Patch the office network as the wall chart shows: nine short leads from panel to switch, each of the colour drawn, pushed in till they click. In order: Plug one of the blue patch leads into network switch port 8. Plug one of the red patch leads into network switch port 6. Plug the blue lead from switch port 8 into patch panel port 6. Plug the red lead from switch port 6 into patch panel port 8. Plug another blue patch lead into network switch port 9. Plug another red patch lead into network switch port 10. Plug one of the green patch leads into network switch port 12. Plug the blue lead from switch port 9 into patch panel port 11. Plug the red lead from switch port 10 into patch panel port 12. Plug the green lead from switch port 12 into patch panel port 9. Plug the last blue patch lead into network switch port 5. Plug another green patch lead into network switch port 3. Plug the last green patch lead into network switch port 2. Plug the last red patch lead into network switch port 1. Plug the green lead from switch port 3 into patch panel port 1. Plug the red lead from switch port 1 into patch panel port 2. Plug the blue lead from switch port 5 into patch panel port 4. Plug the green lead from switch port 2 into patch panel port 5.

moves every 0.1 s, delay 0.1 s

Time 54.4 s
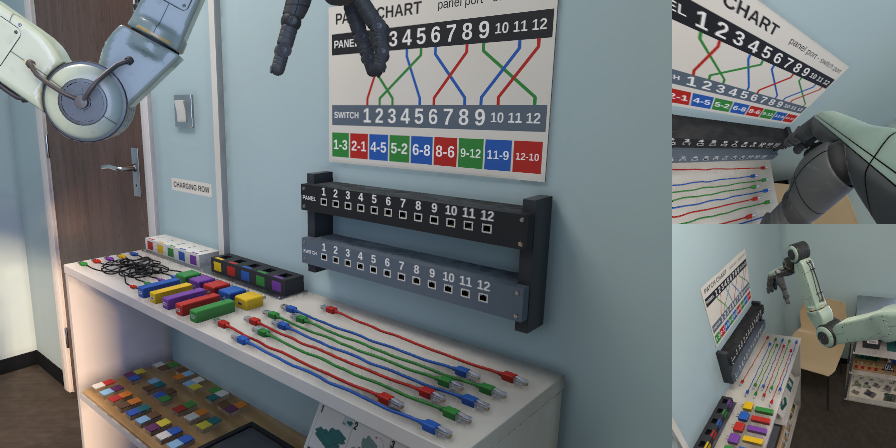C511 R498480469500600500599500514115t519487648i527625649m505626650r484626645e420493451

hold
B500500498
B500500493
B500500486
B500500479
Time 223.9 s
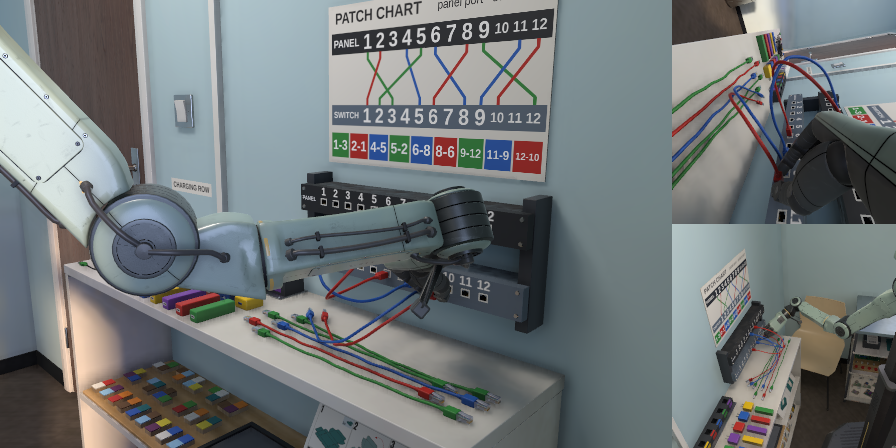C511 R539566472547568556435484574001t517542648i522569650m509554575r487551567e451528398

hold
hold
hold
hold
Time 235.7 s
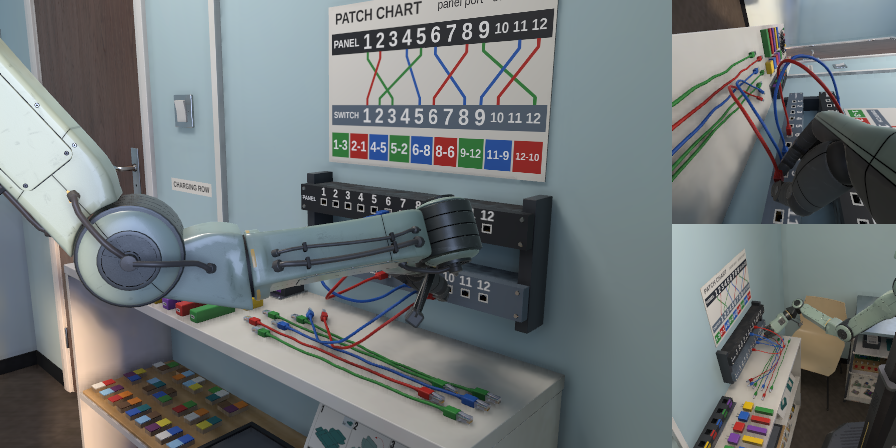C511 R539566473551564557435485574001t518541648i522569650m509554575r487551567e449530397

hold
hold
hold
hold
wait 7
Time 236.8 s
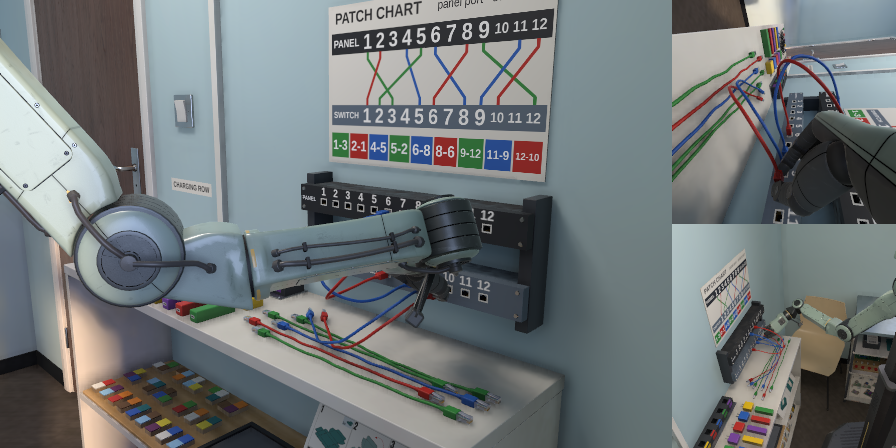C511 R539566473551564557435485574001t518542648i522569650m509554575r487551567e449530397

hold
hold
hold
hold
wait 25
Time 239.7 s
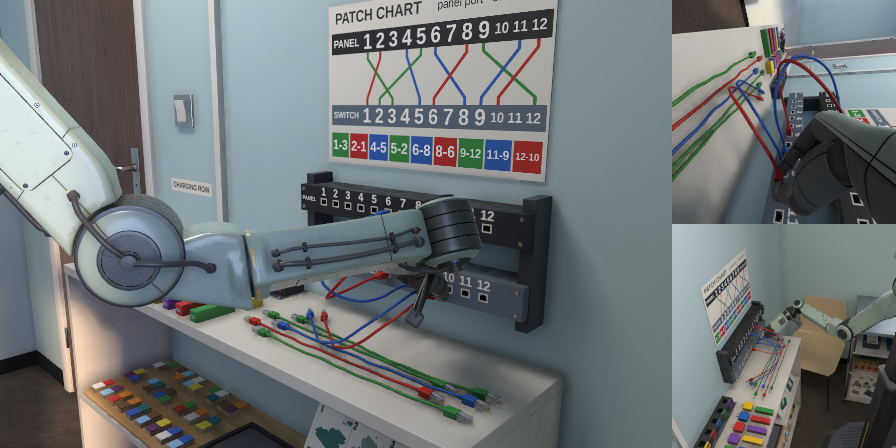C511 R539566473551564557435485574001t518542648i522569650m509554575r487551567e449530397

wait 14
Rt503511497
hold
hold
hold
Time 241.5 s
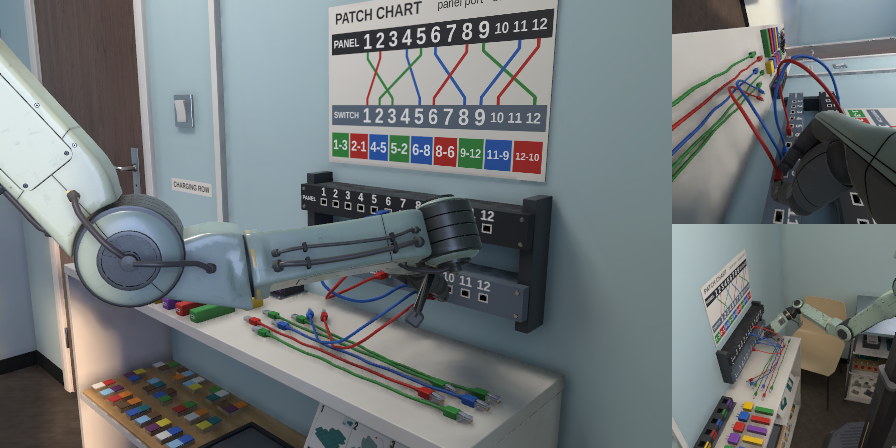C511 R539566473551564557435485574001t519541648i522569650m509554575r487551567e449530397

hold
hold
hold
hold
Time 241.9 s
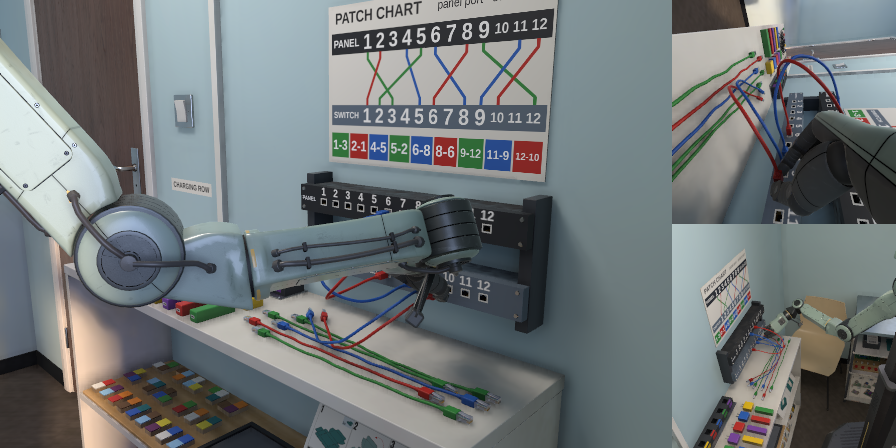C511 R539566473551564557435485574001t519541648i522569650m509554575r487551567e449530397

hold
hold
hold
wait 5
Rt501512497
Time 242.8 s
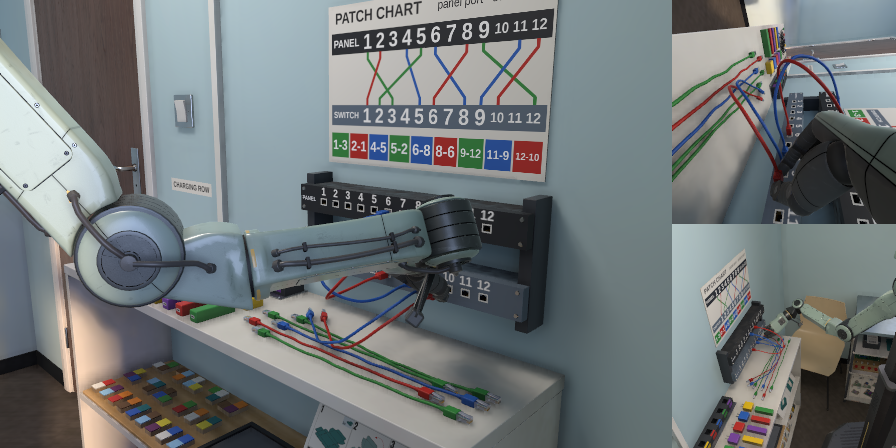C511 R539566473551564557435485574001t519541648i522569650m509554575r487551567e449530397

hold
hold
hold
hold
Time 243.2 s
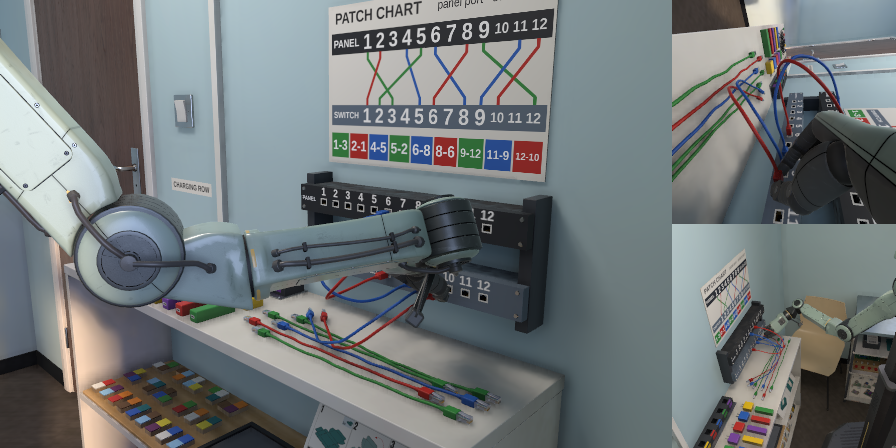C511 R539566473551564557435485574001t519541648i522569650m509554575r487551567e449530397

hold
hold
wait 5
R501500501498500499500
R502499502496500498500
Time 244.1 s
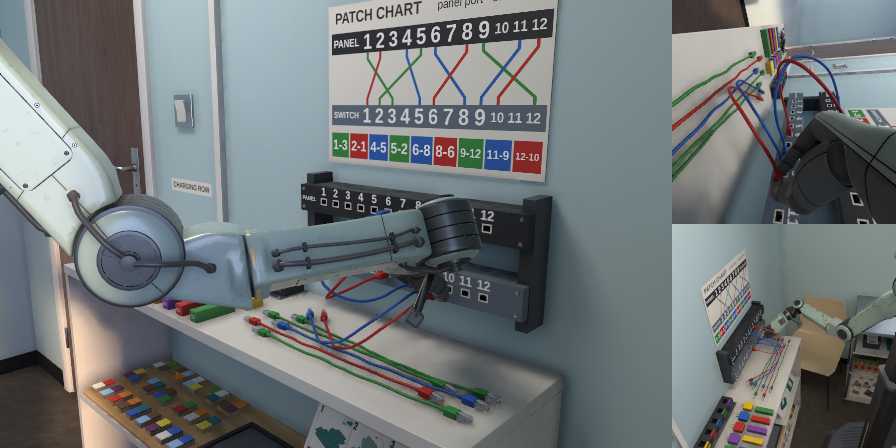C511 R539566472551564557435485575001t519541648i522569650m509554575r487551567e450530398

R502499503495500498500
R501500502496501499500
R501500501
R500500500499500500500t500512497
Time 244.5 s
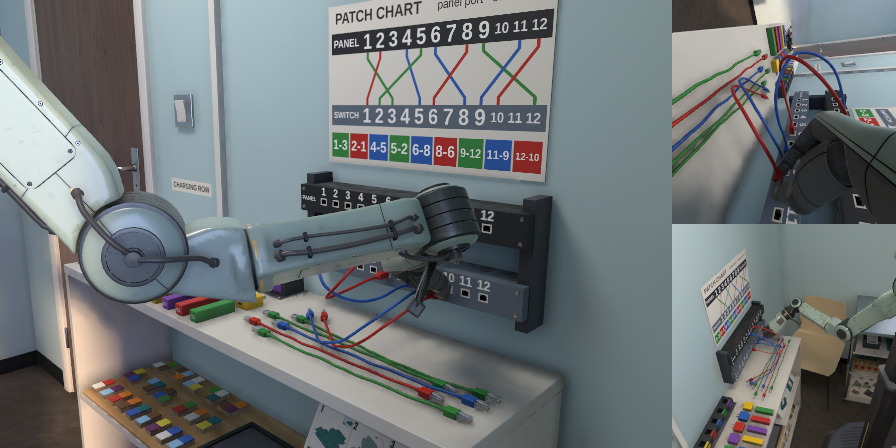C511 R540566473553566553435491576001t519541648i522569650m509554575r487551567e450529399

hold
hold
hold
hold
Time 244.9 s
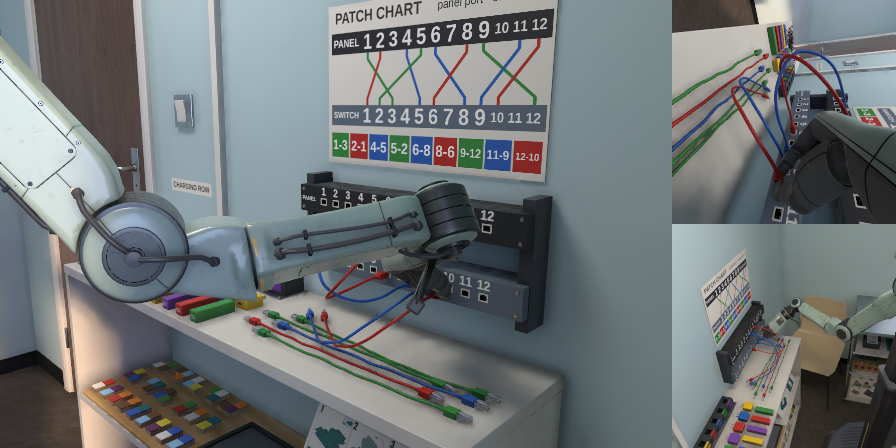C511 R540566473553567553435492576001t517541649i522569650m509554575r487551567e450529399

hold
hold
hold
hold
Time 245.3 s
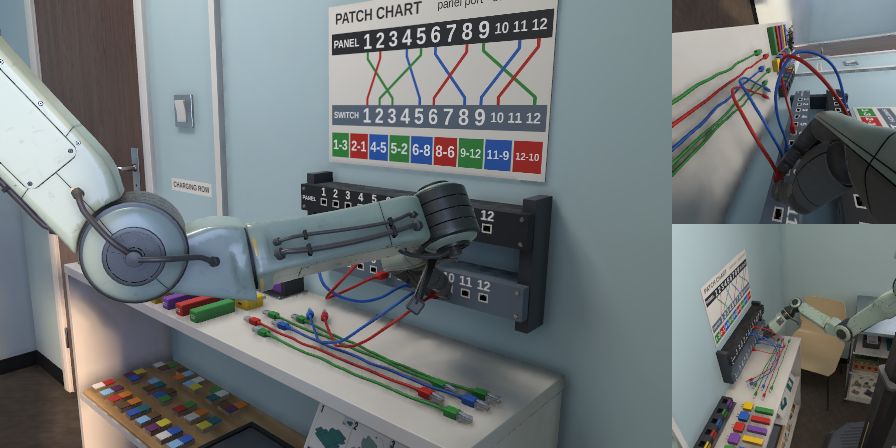C511 R540566473553567553435492576001t517541649i522569650m509554575r487551567e450529399

hold
hold
Rt503512496
hold
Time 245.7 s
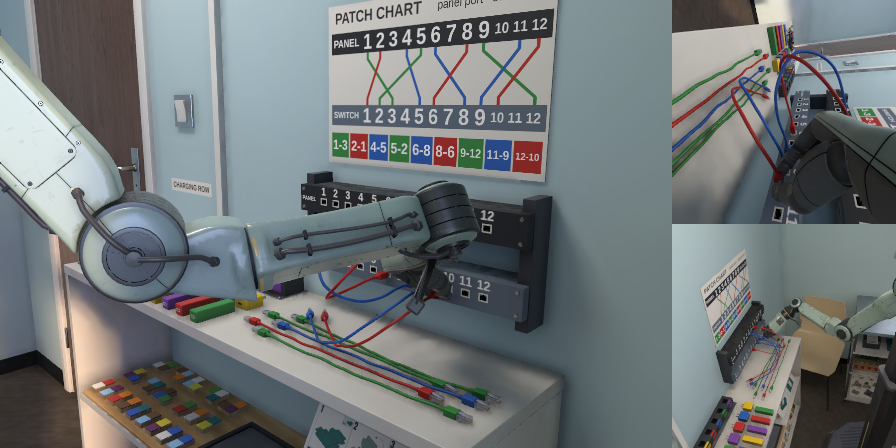C511 R540566473553567553435492576001t517541649i522569650m509554575r487551567e450529399

hold
hold
hold
hold
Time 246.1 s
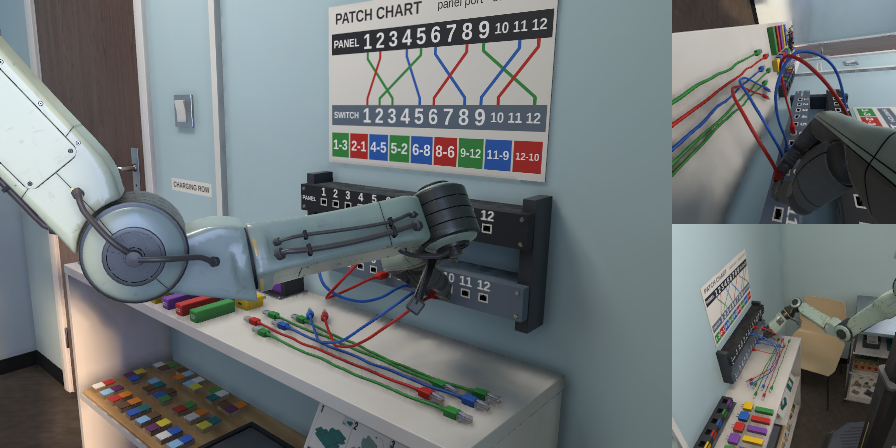C511 R540566473553567553435492576001t518542648i522569650m509554575r487551567e450529399

hold
hold
hold
R501500501501502502500
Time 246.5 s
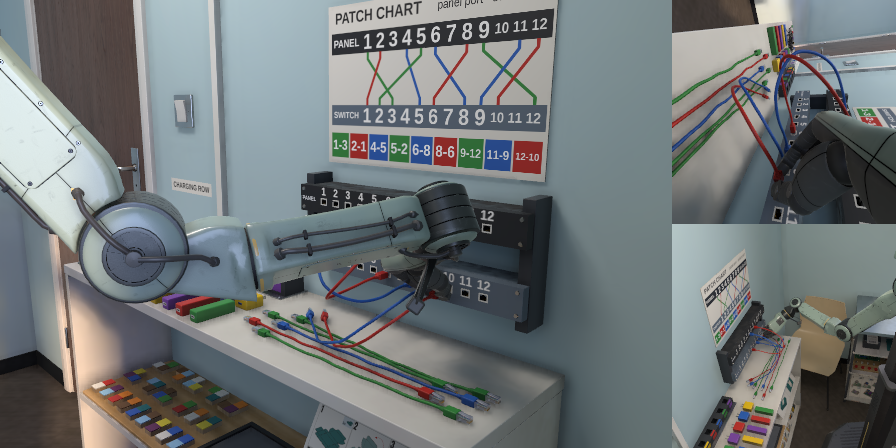C511 R540566473553567553435492576001t518542648i522569650m509554575r487551567e450529399

R502500501502504503500
R502499502
R503499503501501501500
R503500503
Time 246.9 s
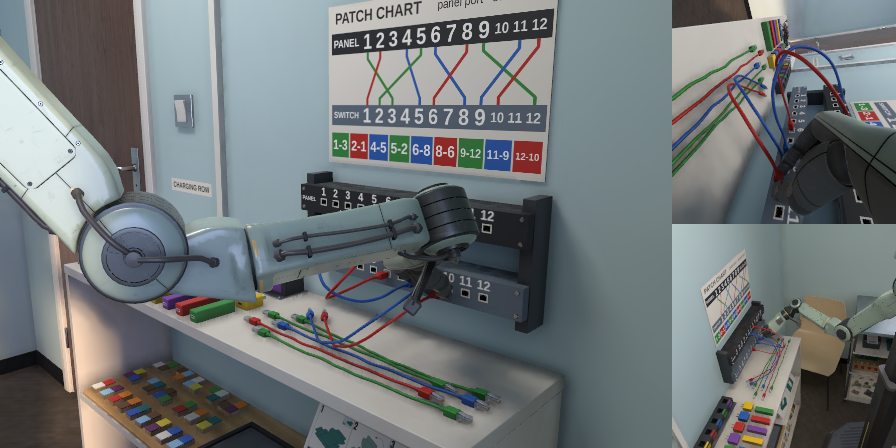C511 R541566474553567552438488578001t518542648i522569650m509554575r487551567e450529399

R503500503
R503499503
R503499503
hold
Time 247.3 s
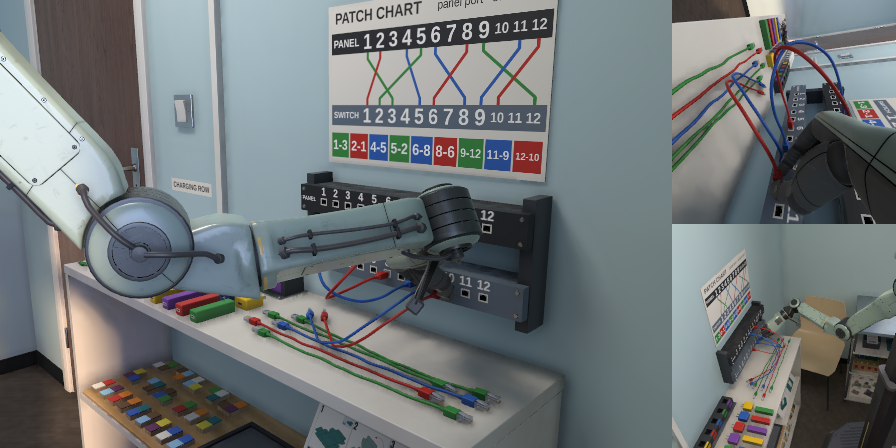C511 R542566475552567552438488578001t520542648i522569650m509554575r487551567e451528400

Rt499511497
hold
hold
Rt498512496
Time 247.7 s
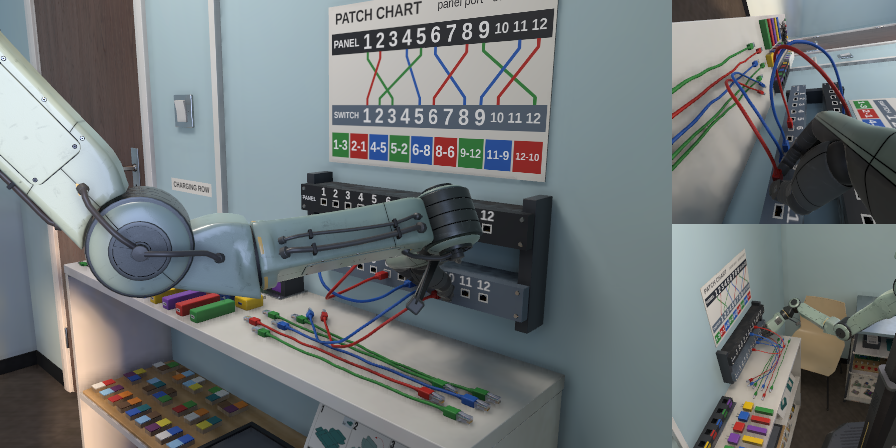C511 R542566475552567552438488578001t520541648i522569650m509554575r487551567e451528400

hold
hold
hold
hold
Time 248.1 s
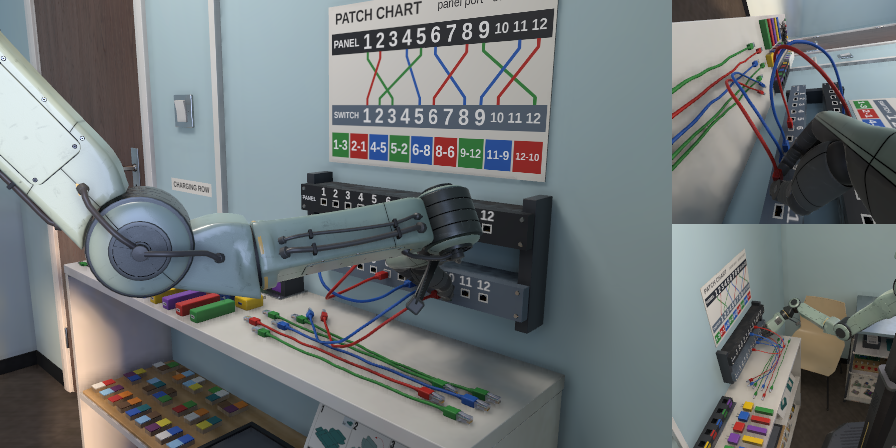C511 R542566475552567552438488578001t520542648i522569650m509554575r487551567e451528400

hold
hold
Rt497511497i502488496
hold
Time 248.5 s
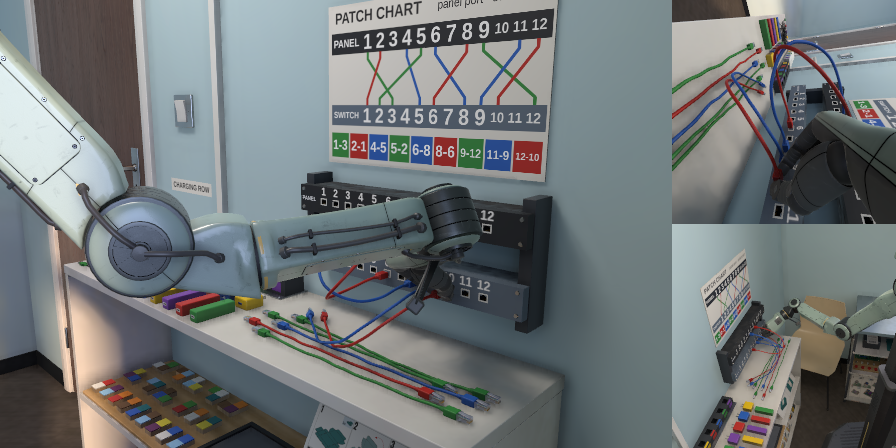C511 R542566475552567552438488578001t520542648i522569650m509554575r487551567e451528400

hold
hold
Rt502513496
hold
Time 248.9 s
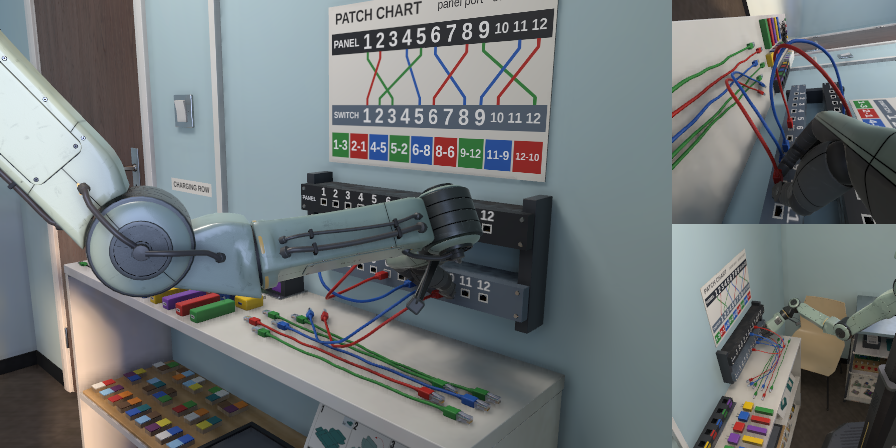C511 R542566475552567552438488578001t516541648i522568649m509554575r487551567e451528400

hold
hold
hold
hold
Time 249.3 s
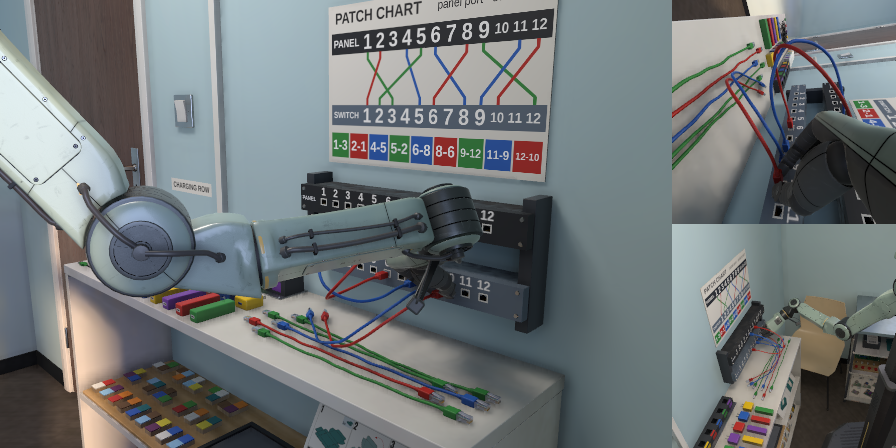C511 R542566475552567552438488578001t516541648i522568649m509554575r487551567e451528400

hold
hold
Rt503513496i501490496
hold
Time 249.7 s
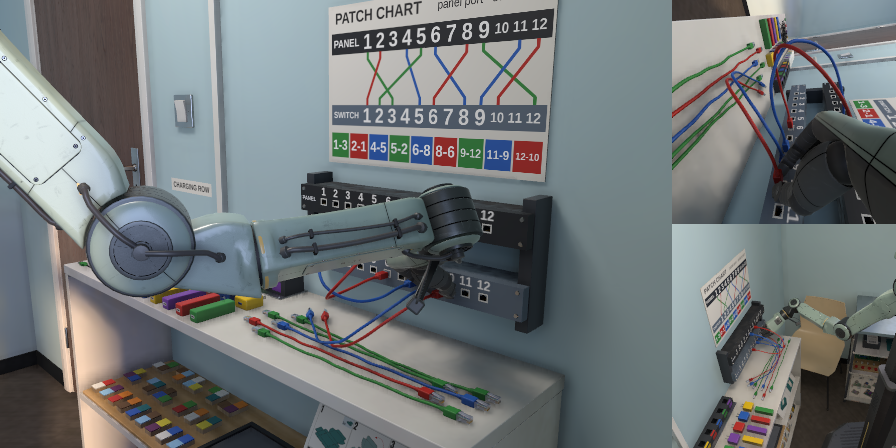C511 R542566475552567552438488578001t516541648i522568649m509554575r487551567e451528400

hold
hold
hold
hold
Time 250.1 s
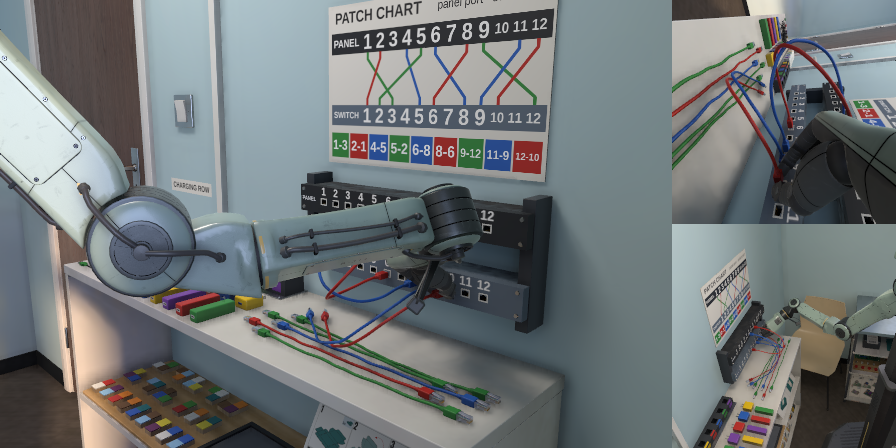C511 R542566475552567552438488578001t517541648i522568649m509554575r487551567e451528400

hold
hold
hold
Rt504513496
hold
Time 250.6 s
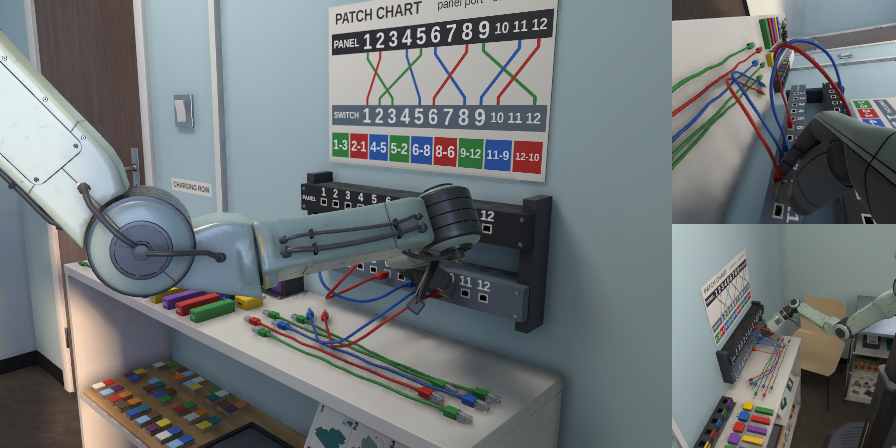C511 R542566475552567552438488578001t517541648i522568649m509554575r487551567e451528400

hold
hold
hold
hold
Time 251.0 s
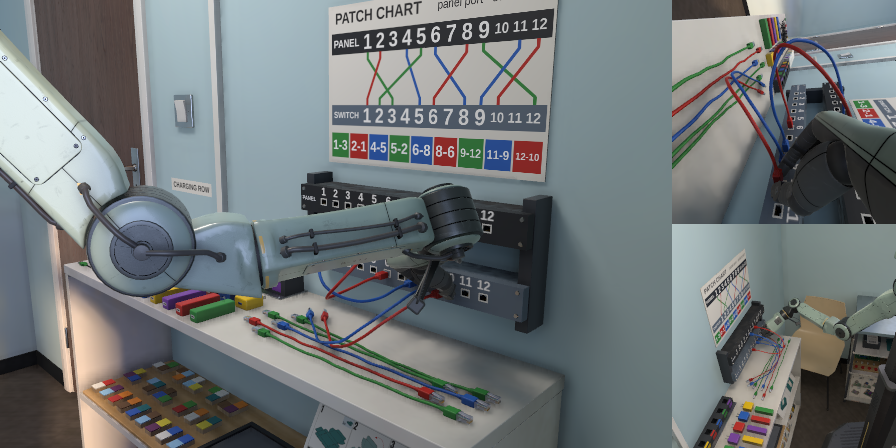C511 R542566475553567552438488578002t518541648i522568649m509554575r487551567e451528400

R499500499
R496500496
R494500494
R494499494
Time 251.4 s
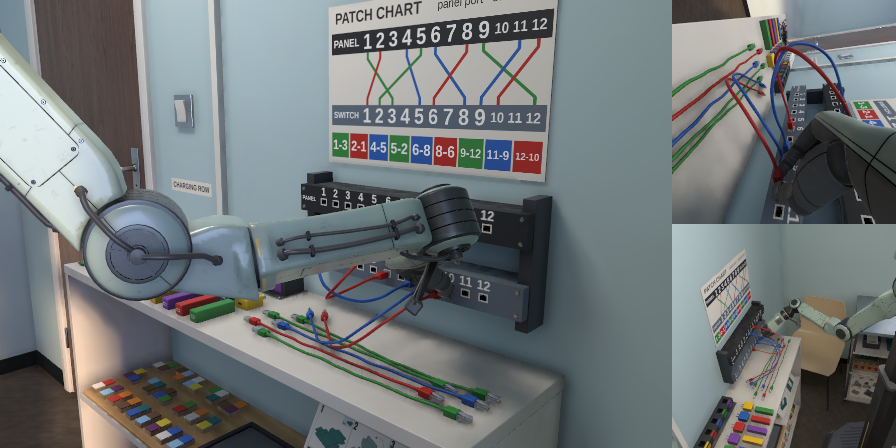C511 R541566474553567552438488578002t518541648i522569649m509554575r487551567e450529399

hold
hold
R501501500t503511497i501492498
Rt502507498i500497499r500501500
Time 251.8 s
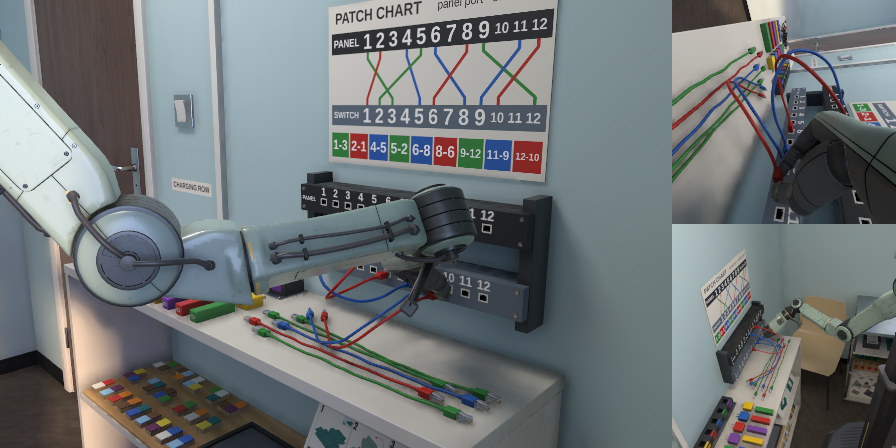C511 R540566473553567552438488578002t518541648i522569649m509554575r487551567e449530398

Rt502505499i500498500m500500501r500500501
hold
Ri501496499m500499502
Rt502506499i501494498r500500501
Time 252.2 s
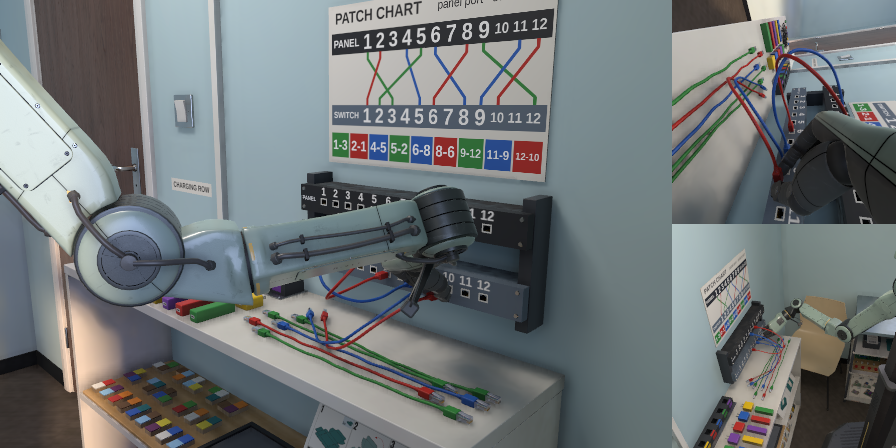C511 R540566473553567552438488578002t518541648i521571650m509554576r487551568e449530398

hold
hold
hold
hold
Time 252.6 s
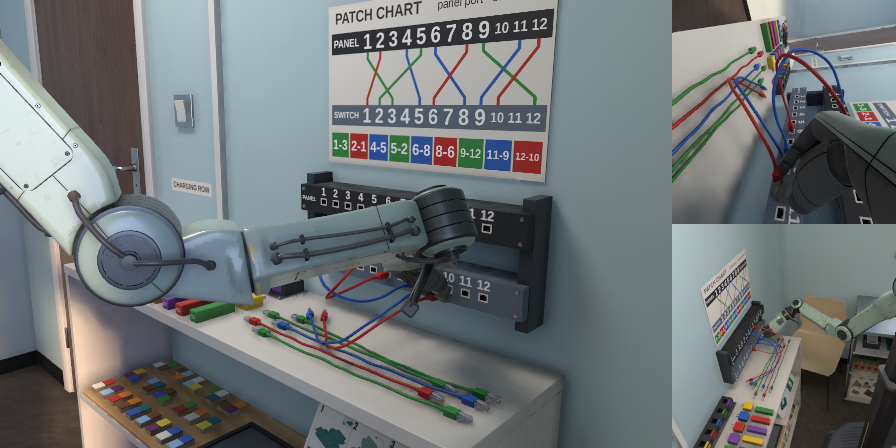C511 R540566473553567552438488578002t518541649i522570650m509553577r487551569e449530398

R501499501498495500500
R502499503497491501500
R503498504496490501500t501507498i501494498
R503499503496491501500t501506498
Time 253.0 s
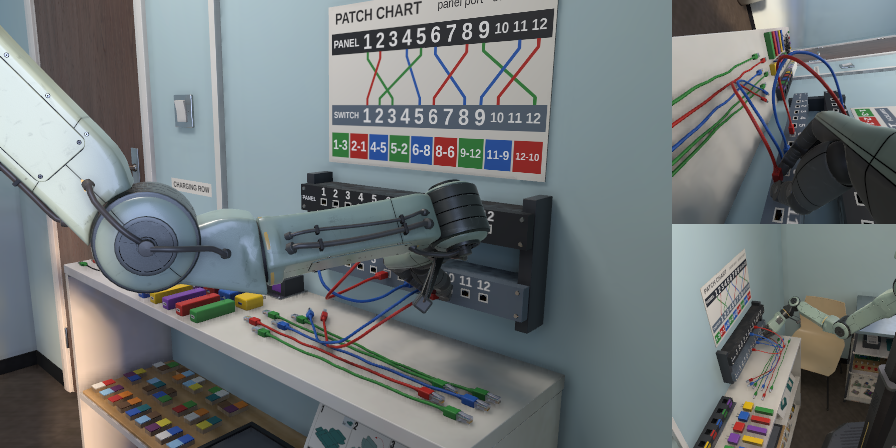C511 R540566474547569555431490571002t518541649i522570650m509553577r487551569e455525400

R502499502498494501500t501507498
hold
Ri500495499
hold
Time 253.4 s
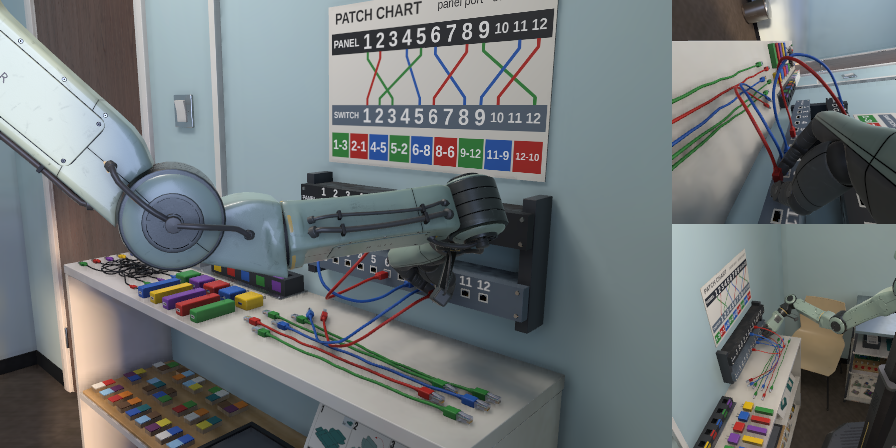C511 R541566475543571556427491568002t518541648i522570650m509553577r487551569e459522401

hold
hold
R501500499
R501500500
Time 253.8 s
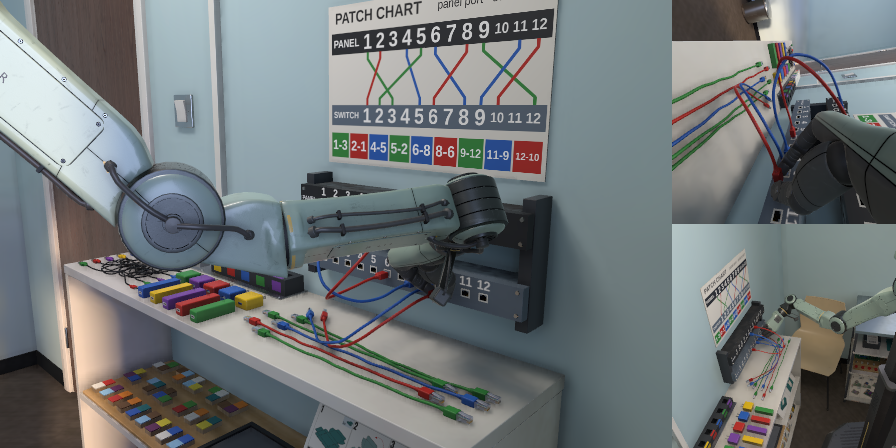C511 R541566475543571556427491568002t518541648i521571650m509553577r487551569e459522401

R502500502
R502500503
R502500502
R502500502
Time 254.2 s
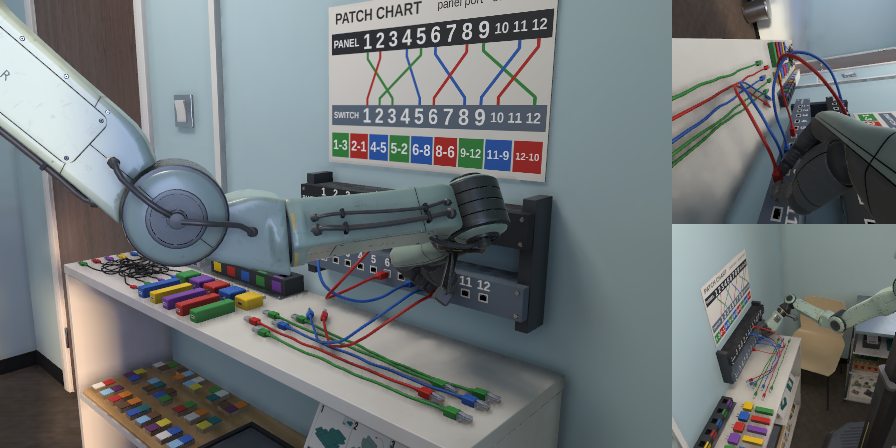C511 R542566475543571556427491568001t518541648i521570650m509553577r487551569e460520402

R502500503t501507498i501493498
R502500503t501509498i501492498m500501499r500500499
R503500503t502511497i502491497
Rt502513497i502490497
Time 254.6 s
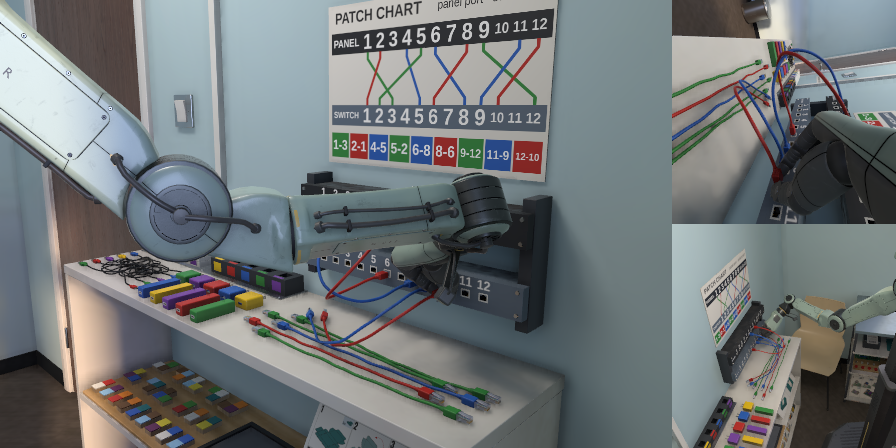C511 R542566476543571556427491568002t518541649i522569650m509554577r487551568e461519402

Rt502514496i502489496
Rm500500499
Ri501488496
Rt502514495
